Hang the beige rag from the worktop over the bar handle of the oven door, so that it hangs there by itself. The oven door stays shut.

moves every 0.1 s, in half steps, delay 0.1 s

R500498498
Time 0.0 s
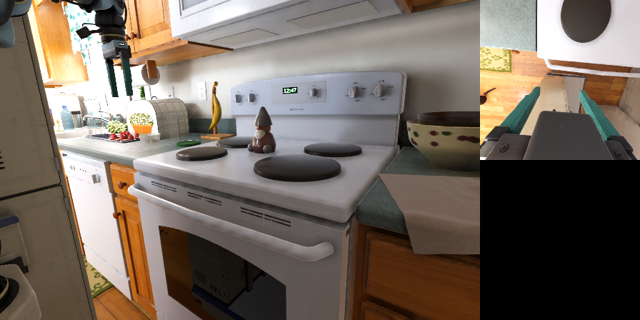C514 R412496446500600499578499437080e404452358

R511502494500502498500
R529506484502506498500e507496482
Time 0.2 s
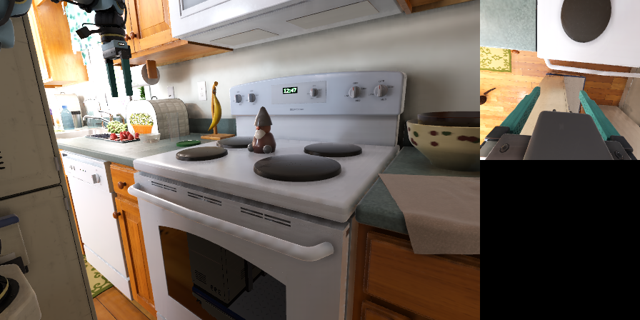C514 R412496445501600499578499437080e404452358

R552512473501512496500e508492470
R572516463503516493497
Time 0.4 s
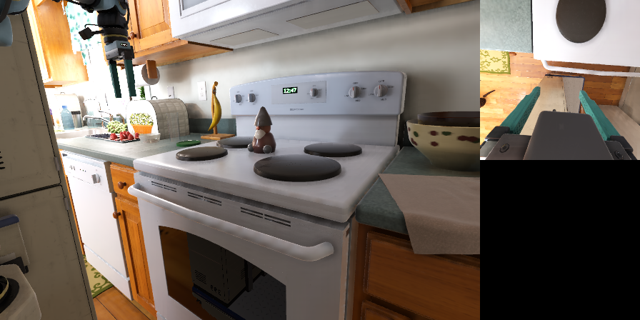C514 R416497443502600500575499434080e404452357

R585520457502518491500
R591520454502518491500
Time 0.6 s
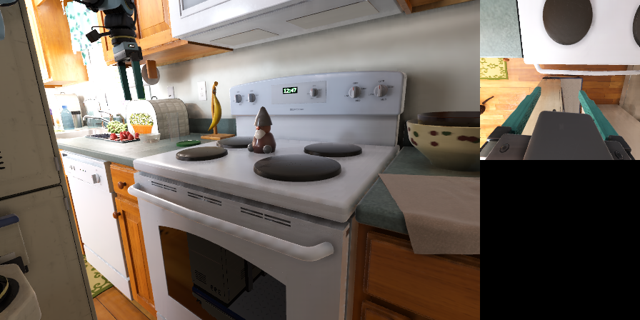C514 R425499439505600501571497430077e405450353

R593522453502518491500
R595522453502520489497
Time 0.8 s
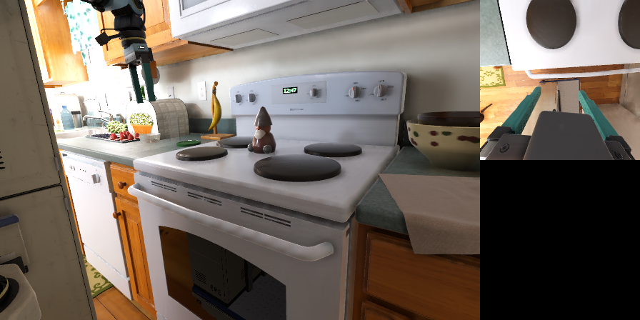C514 R435502434508600501566496425077e405449349

R597522452502520489500
R595522453502520489500
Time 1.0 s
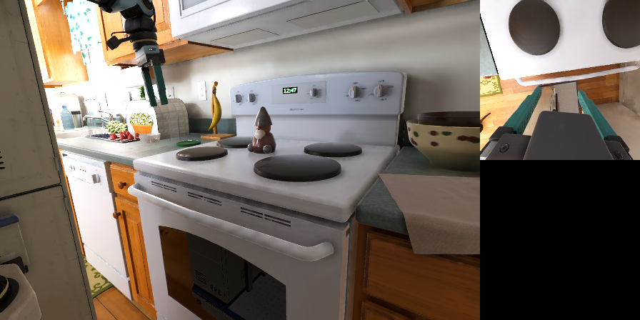C514 R446504430511599501560494420074e404449346

R595522453504520491500
R595522453504520491500
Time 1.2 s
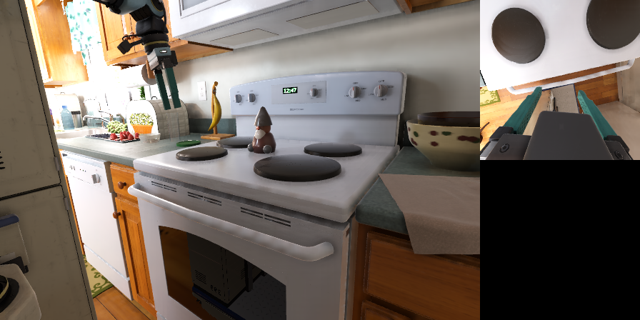C514 R456507424515599501553493416074e405448344

R595522453502520489500
R593520453502520489497
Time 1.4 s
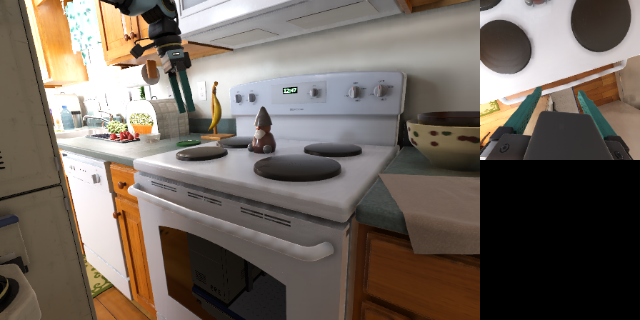C514 R467510419518598501546493412074e406448343

R595520453502520489500
R594522451502520489500
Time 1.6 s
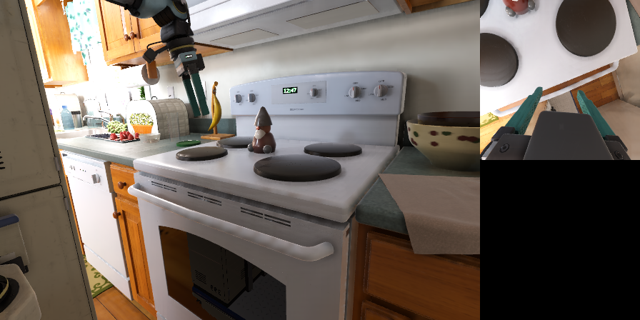C514 R477512414522598501539492408071e408448343

R594524451502520491500
R593522453502520491497
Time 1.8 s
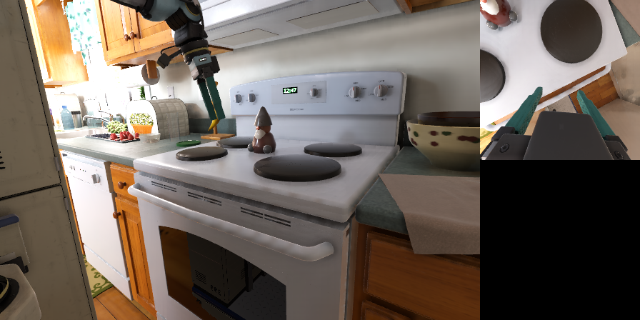C514 R488515409525597500532491406071e410449343

R595522453502520489500
R594520451504520489500
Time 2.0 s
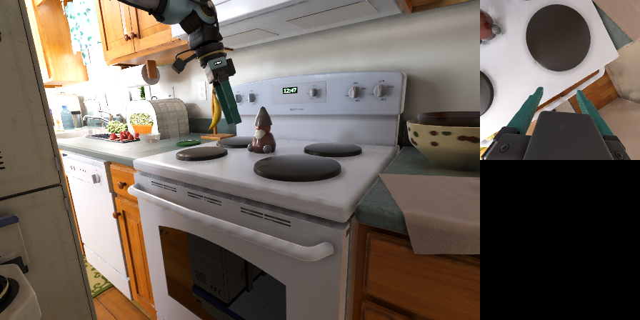C514 R498517404528596498524491403068e414450344

R594520451504520489500
R593520453502518489500
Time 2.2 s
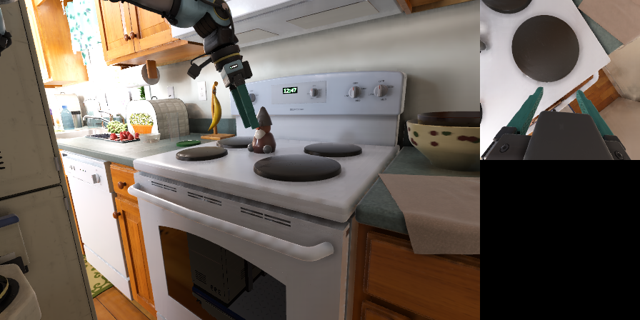C514 R509520399531595498516492402068e418451344

R595522453502520489500
R594522451502520489496
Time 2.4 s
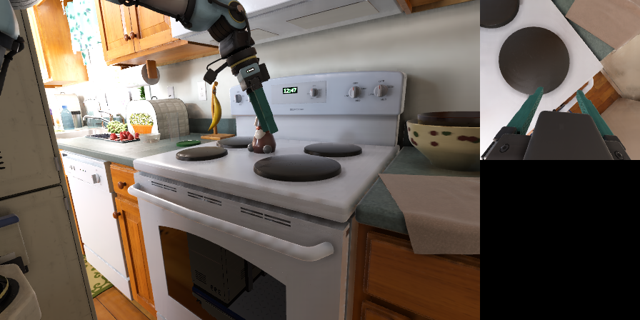C514 R519522394534594496509492401068e422453345

R592522451502520489500
R594520451504520489497
